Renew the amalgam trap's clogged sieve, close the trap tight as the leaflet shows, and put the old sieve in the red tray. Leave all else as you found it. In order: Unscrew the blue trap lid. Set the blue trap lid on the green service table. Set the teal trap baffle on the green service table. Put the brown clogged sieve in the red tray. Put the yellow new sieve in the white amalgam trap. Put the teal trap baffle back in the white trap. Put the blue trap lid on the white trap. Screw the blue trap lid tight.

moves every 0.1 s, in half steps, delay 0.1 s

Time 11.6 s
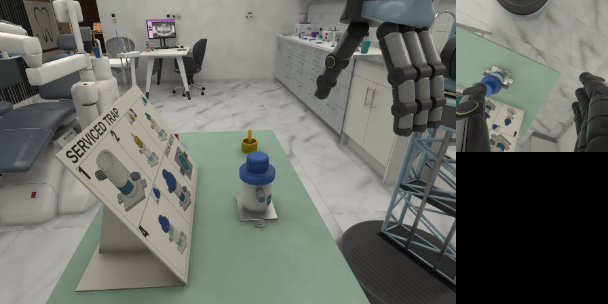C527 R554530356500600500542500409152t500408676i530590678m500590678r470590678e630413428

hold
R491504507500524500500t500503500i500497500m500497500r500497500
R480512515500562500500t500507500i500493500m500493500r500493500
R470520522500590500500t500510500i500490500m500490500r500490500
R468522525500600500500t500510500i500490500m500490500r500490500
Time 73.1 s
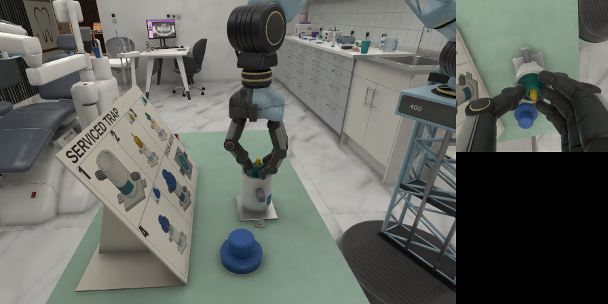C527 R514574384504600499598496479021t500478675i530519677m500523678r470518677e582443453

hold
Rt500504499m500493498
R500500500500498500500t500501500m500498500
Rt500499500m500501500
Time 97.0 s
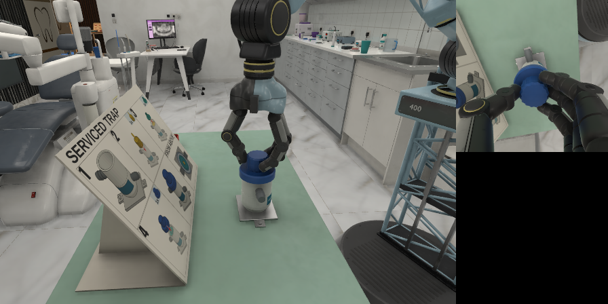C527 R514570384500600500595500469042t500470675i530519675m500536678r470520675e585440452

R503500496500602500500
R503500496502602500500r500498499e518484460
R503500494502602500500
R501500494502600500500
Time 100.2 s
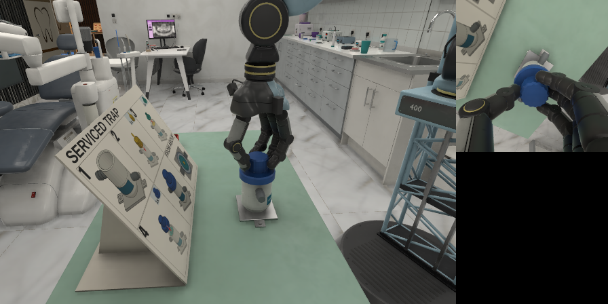C527 R514570383500600500585500553043t500470675i530515674m500536679r470520675e610438390

Rt500518494i500503501m500481495
R505500505500506498500t500507498i500501500m500493499r500499500
Rt500499500i500501500m500500501r500501500
R503500505500506500500m500501500
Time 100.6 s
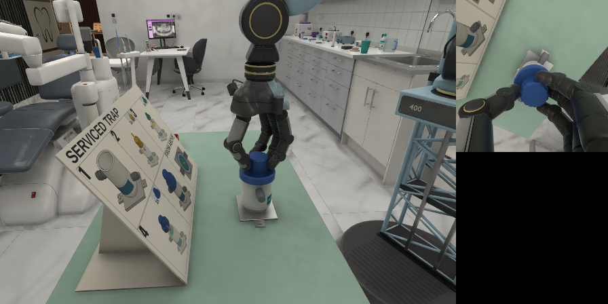C527 R514570383500600500585500553043t500469675i530515674m500536679r470520675e610438390

Ri500502500m500501500r500502500
Rt500501499i500503500m500501499
Rt500499499i500505500m500503499r500503500
Rt500495499i500513502m500505499r500510501
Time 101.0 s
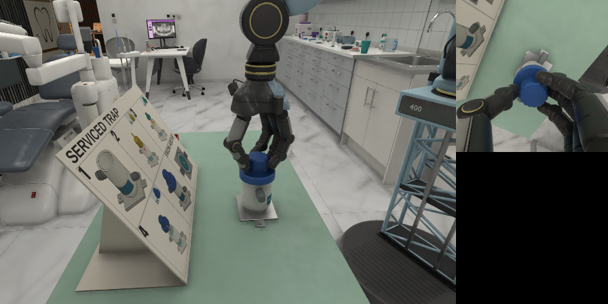C527 R514570383500600500586500551048t500467676i530515673m500538679r470521675e610438390

Rt500490500i500524504m500508500r500515502
Rt500488501m500506500r500515503
Rt500493501m500502500r500511502
R500486500500502500500t500498501i500505501
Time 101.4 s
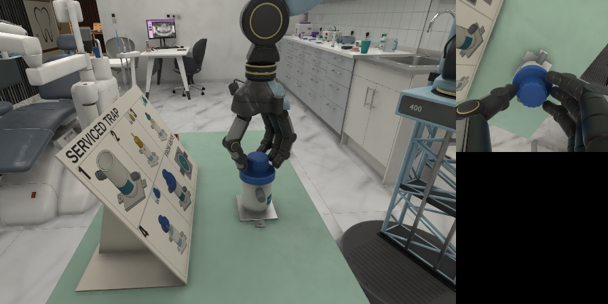C527 R515570383500600500586500551064t500457676i530538677m500545679r470536678e611438390

R500468500500500500500t500501500m500497499r500503500
R500448500500488500500
R500438500500470500500t500501500m500497500
R497432506500460500500m500498500
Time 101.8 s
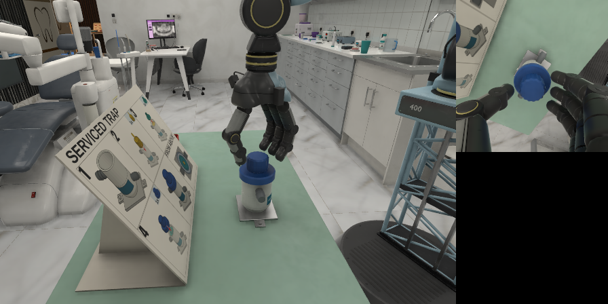C527 R515563383500600500583500555063t500456676i530540678m500542678r470540678e614434393

R494430513500458500500
R490436525500460498500
R484444536500460498500
R481454544500460498500
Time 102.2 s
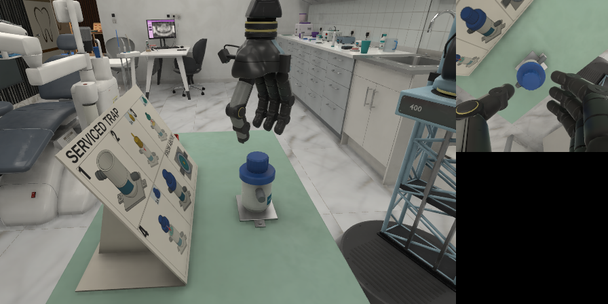C527 R514551386500600500566500575061t500457676i530540678m500541678r470540678e616430399

R481462548500460500500
R483474542500460500500
R487482532500460500500
R491492517500474500500
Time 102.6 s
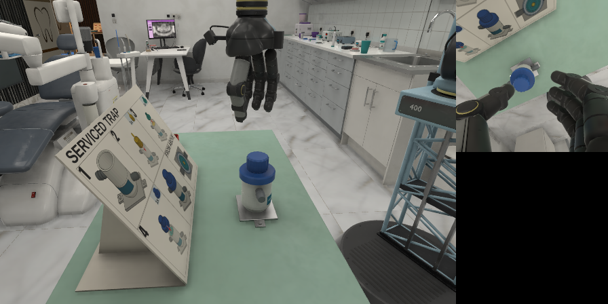C527 R510543395500600500542500591061t500457676i530540678m500541678r470540678e615427406

R497496506
hold
R500500500500500500500
hold
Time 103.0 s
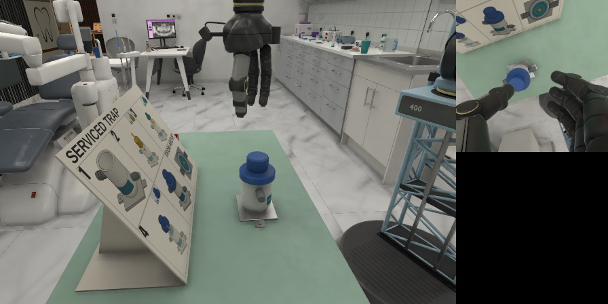C527 R509541397500600500531500595061t500457676i530540678m500541678r470540678e614426408

hold
hold
hold
hold
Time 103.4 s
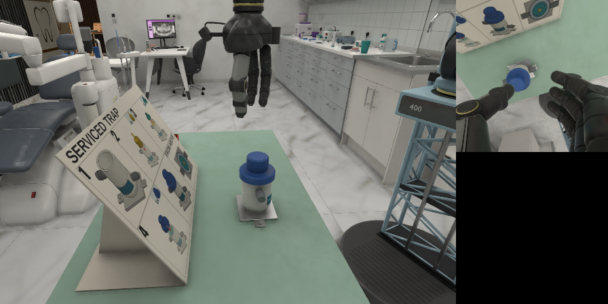C527 R509542397500600500531500595061t500457676i530540678m500541678r470540678e614426408

hold
hold
hold
hold
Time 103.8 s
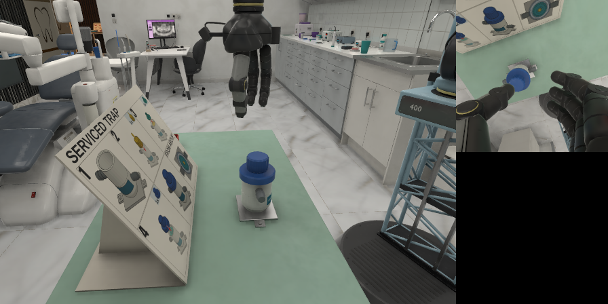C527 R509542397500600500531500595061t500457676i530540678m500541678r470540678e614426408

hold
hold
hold
hold
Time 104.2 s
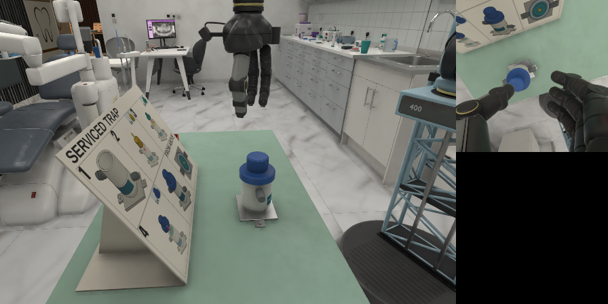C527 R509542397500600500531500595061t500457676i530540678m500541678r470540678e614426408

done
